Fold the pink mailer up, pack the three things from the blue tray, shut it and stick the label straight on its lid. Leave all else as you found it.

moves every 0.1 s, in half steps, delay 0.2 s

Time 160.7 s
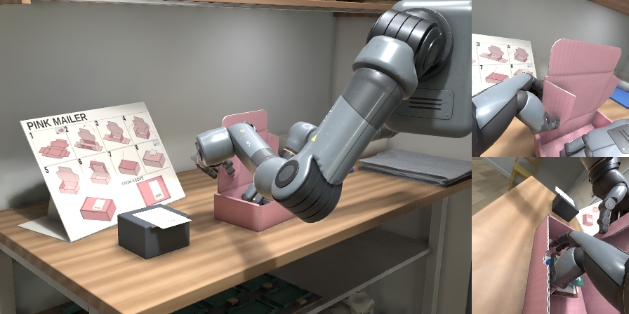C514 R523621596495600498412495453096t517486620i529606623m506608624r482607621e627560643 L494593600540569560569521430021t516477623i525441624m506439624r487443621e531569474

L503500504501492498500i500504500m500503500r500504500
Rm500500501 L503502504501494498500t502494499i500504499m500504499r500504500
L502502505500494500500t502493499i499506499m500504500r500504500
L500502504500494500500t502492499
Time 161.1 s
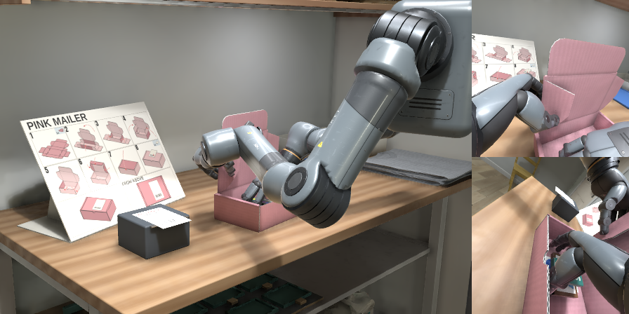C514 R523621596495600498412495452096t517486620i529606623m506608625r482607621e627560643 L494594600537569562572521434013t516474623i524444624m506444624r487448621e535571474

Lt502492499i499506499m500503500r500502500
Lt502490498i499507498m500504499r500503499
Rm500499500 Lt502489498i499508498m500504499
Lt502488497i499508498m500504499r500503499
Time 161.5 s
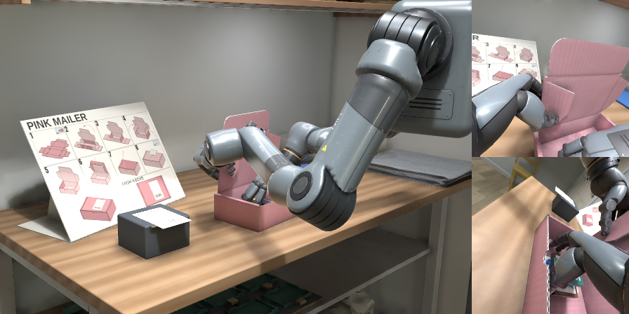C514 R523621596495600498412495452096t517486620i529606623m506608625r482607621e627560643 L494594601536569563574521436006t516471623i524448624m506448624r487450621e536572475

Lt502488497m500504499
Rm500499501 Lt501494499i500504499m500502500r500501500
Rt500498499 Lt501496499i500502499m500500501
Lt501497500i500501500
Rm500498502 Lt501497499
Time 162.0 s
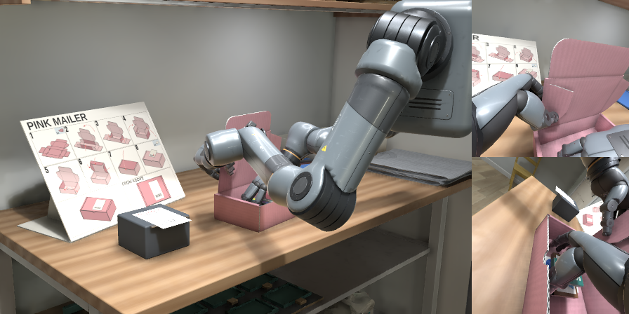C514 R523621596495600498412495452096t517485620i529606623m506608624r482607621e627560643 L494593601536569563574521436004t516470623i524450624m506450624r487452621e536572475

hold
L500502500500502500500t500499500i500501500
L499502497t500499500i500500499r500499500
L477502475492502498500t500501500i500499499m500499500
Rm500497501 L448502444482500495500t500501500i500498500m500498500r500498500
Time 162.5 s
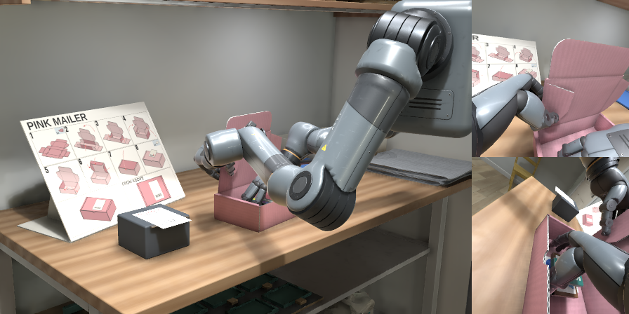C514 R523621596495600498412495452096t517485620i529606623m506608624r482607621e627560643 L494594600537569563573520435007t516472624i524448625m506449625r487451621e536572474

L453500429479508498500t500501499m500498499r500498500
R504520504 L485498432479520505500t500503500i500497500m500496500r500496500
R504488504m500497502 L516498443481528511500t500508500i501485501m500488500r499488500
R504444504502500496500m500497502 L534500455483530512500t501512500i502484500m500484500r498482500
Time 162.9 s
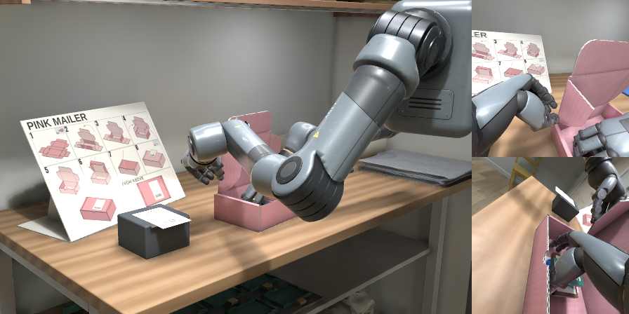C514 R522621596495600498412495452096t517485620i529606623m506608624r482607621e627560643 L488593586540577550568512428010t516473623i524447625m506447624r487449621e528562465

R497404501500500500500t500501501m500499500 L540500460483532512500t501516500i502482500m500481500r498479500
R498394499500502500500t500503502m500501499 L543498459484532514500t501517500i502480499m500481500r498480500
R510414512496510500500t500503503m500502499 L541498458484532514500t500518500i502479500m500480501r498479500
R528442532487522498500 L541500458485532512500t500518500i502478500m500481501r498483501
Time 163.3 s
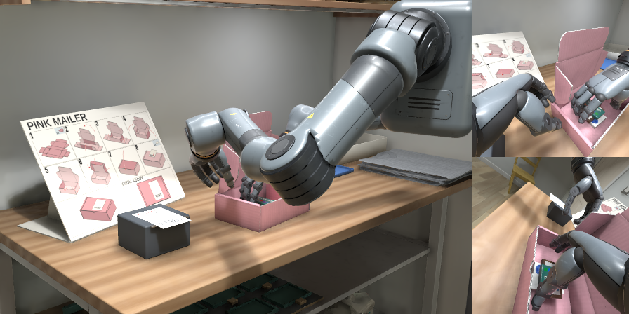C514 R523604597496600498412495453096t517485620i529606623m506605625r482607621e627554648 L496594576541586531548508413046t517489624i526426625m506427624r485427621e524554457

R540466545483530498500 L542500465487534513500t500516499i502481500m500479500r498481500
R544486549480532499500 L542502474487534516500t500513498i501486500m500479499r498479500
R544496549483532498500 L538502488491532518500
R543498549484532496500 L534506499495532520500i501494499
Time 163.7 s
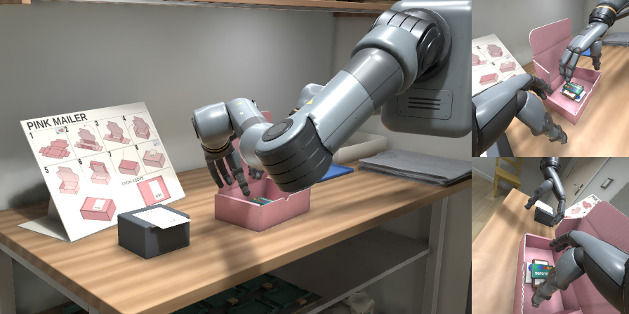C514 R530595605495599488404492472096t517487622i529606623m506607625r482607621e640548650 L504594568536592512525503403092t517509623i528400625m506401625r483403622e522548454

R542496546483532498500e567462496 L530508511498532521500m500497500
R544496549481534497500e566458493 L529508517501532521500i500497499
R544498551481532497500 L531508527501532521500
R541500557483532498500 L535512538501532521500
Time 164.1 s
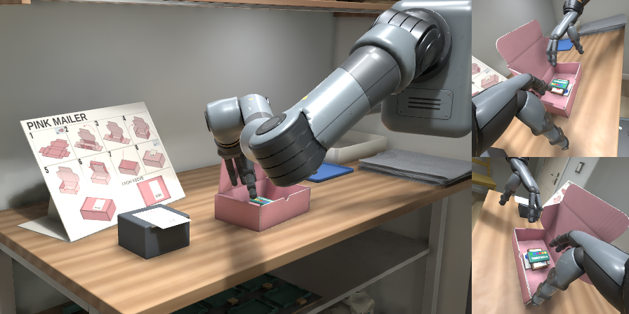C514 R541594616492596474400491501096t517487622i529606623m506607625r482607621e655541649 L512596569521598502498503400096t516513622i529395624m506393625r482394622e519548456

R538500562484532496500 L537514559502528519500
R536502565482532495500 L540516581503524515500
R535504569483534498500 L543516596504524513500
R534504571483534498500 L545518597505522512500
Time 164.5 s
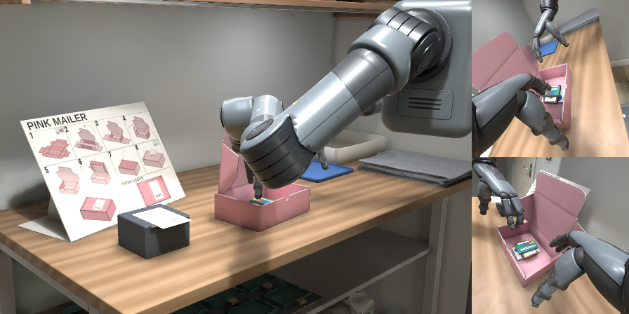C514 R549594629486592464404495526096t517487622i529606623m506607625r482607621e667532646 L520599584509600500476502403096t516513622i529394624m506393625r482393622e516553469

R516502571483532503500 L539514582504518511500
R490502569484528510500 L527510561504514509500
R457502563486524518500 L515506537504508506500
R428500558488522523500 L506504519
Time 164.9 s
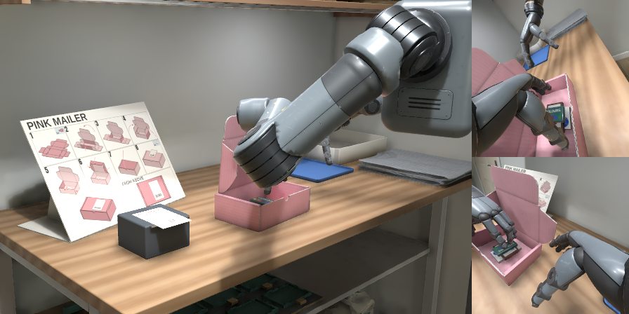C514 R550594645472586457412496548096t517487622i529606623m506607625r482607621e672530643 L527602600501600502463502407096t516513622i529394624m506393625r482393622e514557487

R417500554489520526500 L502502505
R413500552490520529500 L502500501501502498500
R426500545492516525500
R443500532495512518500
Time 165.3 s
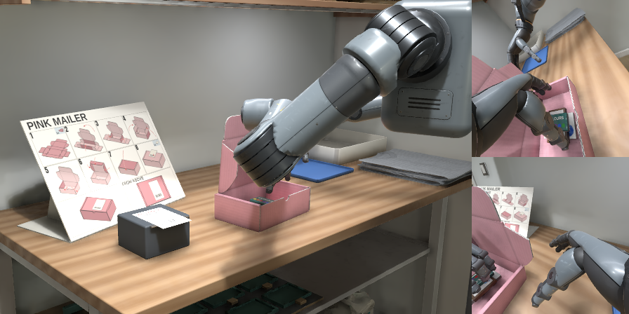C514 R531593657450574456422484561096t517487622i529606623m506607625r482607621e662546642 L528602602501600502462503407096t516513622i529394624m506393625r482393622e514558490

R465500520498508513500
R482500509
R494500504501502503500
L500500500
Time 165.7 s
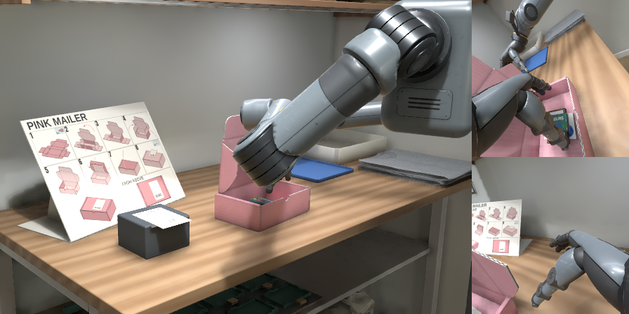C514 R524593661443570457426480565096t517487622i529606623m506607625r482607621e656553641 L528602602501600503462503407096t516513622i529394624m506393625r482393622e514558490

R500500500
hold
hold
hold
R501500498
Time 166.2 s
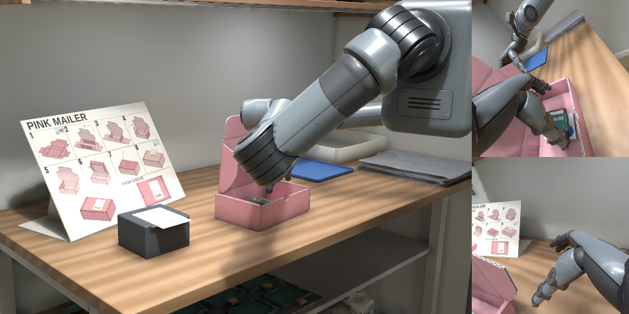C514 R524593661442570457427479565096t517487622i529606623m506607625r482607621e656553640 L527602602501600503462503407096t516513622i529394624m506393625r482393622e514558490

hold
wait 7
R498500499t500504501i500498501 L500506500
R491502491500498500500t500509502i499489502m500494500r501494500 L500534500500498500500
R484504483500496500500t500515502i498483502m500489500r501489500 L500564500500496500500
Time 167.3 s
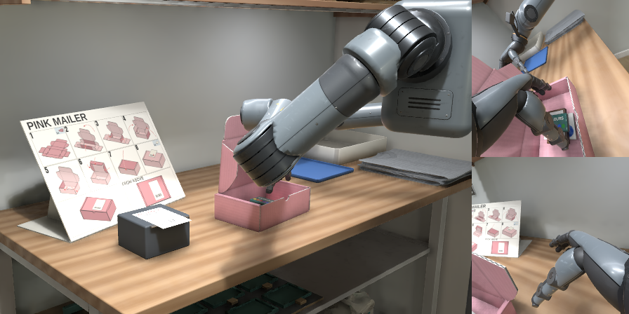C514 R524593661442570457427479565096t517488622i529606623m506607625r482607621e656554640 L527603602501600502462503407096t516513622i529394624m506393625r482393622e514558490

R480504478500496500500m500489500r501489500 L499580497
R480502478500496500500i499490499m500489499r501489499 L499580497
R480504478500494500500i499491500m500489500r501489500 L500562500
R481504479500494500500t500497499i500496500m500488500r501489500 L500540500
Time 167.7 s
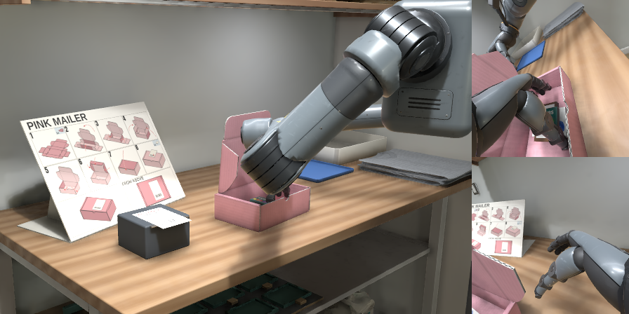C514 R520594656444570455425479562071t517503626i527587625m506593624r483592621e653556640 L528620601501600502464503407096t516513622i529394624m506393625r482393621e518562490

R485502486t499487497i500495500m500490500r500495500 L500524500
R491504491500498500500t500502500i500495500m500498500r501494500 L499524497499498502500
R493502496t500500499i500499500m500499500r500498500 L499524497t501497501
R495502502t500509500i500499500m500498500r500497500
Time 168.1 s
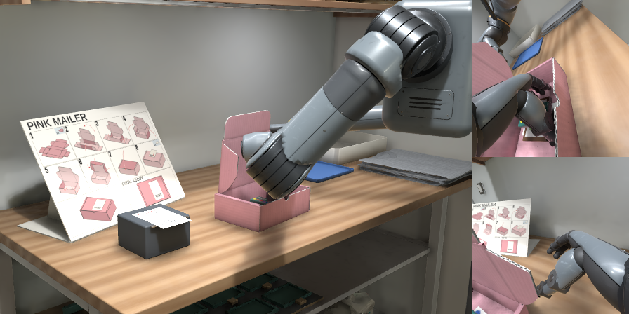C514 R517594653445570454423479560070t517496624i527582625m506583625r484585621e650557640 L528622602500600504464504407096t516515621i529394624m506394624r482393621e520563491

Rt500509499 L497524496496500498500t502496502
Rt500511500 Lt502495502m500498501
Rt500511500i499493499m500496499r500499500 L498524495t502494502
Rt500501500i500499500m500499500 Lt502494502
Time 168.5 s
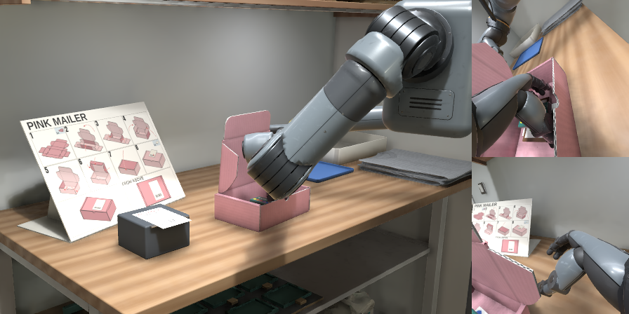C514 R517594652445570454423479560055t517509624i527581625m506581625r484582621e650557640 L528622602500600504464504407096t516516621i529394624m506394624r482393621e520563491

Rt500503500i500499500 Lt502493503m500498501
R496504504t499500500i500504501m500502501 Lm500498501
R495504506t500501500i500502500m500501500
Lt502493503
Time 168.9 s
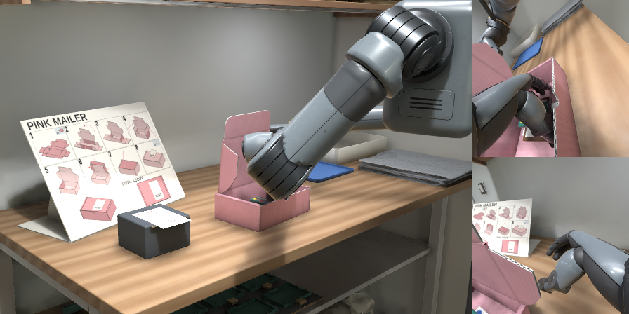C514 R517595652445570454423479560051t517512624i526579625m506580625r484581621e649557640 L528622602500600504464504407096t516515621i529394624m506394625r482393621e520563490

Lt502492503
Lm500497500
hold
Lt502492503
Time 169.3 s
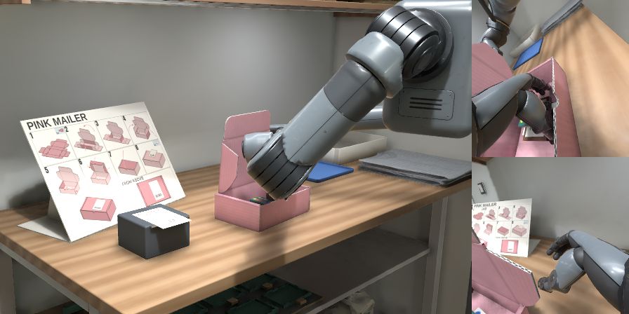C514 R517595653445570454423479560052t517513624i527580625m506581624r484581621e649557640 L527622602500600504464504407096t517514621i529394624m506393625r482393621e520563490

hold
R500504500
R507504486 Lt502492503
R516504472498496499500 Lt502491503
R521502472498488499500
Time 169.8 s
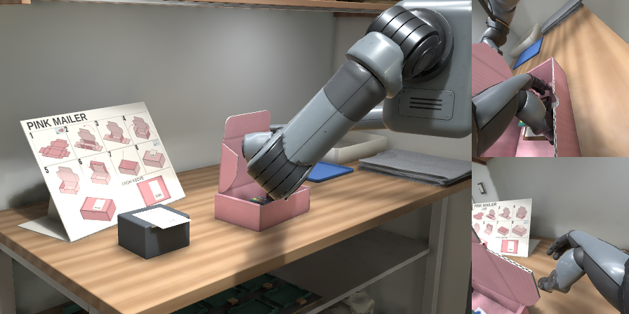C514 R518595651445570454423479560052t517513624i527581625m506581624r484581621e650558639 L527622602500600504464503407096t517514621i529394624m506393624r482393621e520563490

R522500475500480500500
R521496472499474502500
R518496473498472499500t500498500 Lt503491503
R512496472499474497500e474410556 Lm500498501
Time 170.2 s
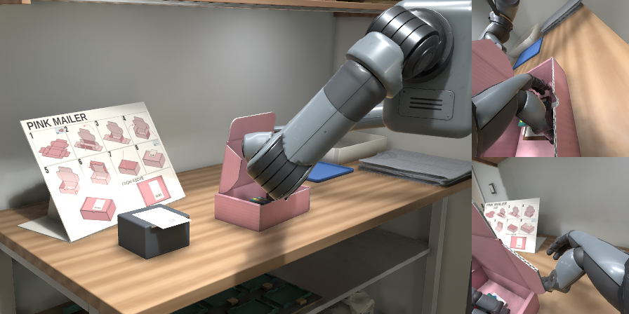C514 R523594644451569447416478549049t516515624i527581625m506581624r484581621e653546646 L527622602500600504464503407096t517514622i529394624m506393624r482393621e520563490

R504496471499474497500t501494500e482466522
R494494463496474498500t502493500e484512501
R482492464496474500500t503492500e478530495 Lt502490503
R477496470498484499500t505492501e478520500
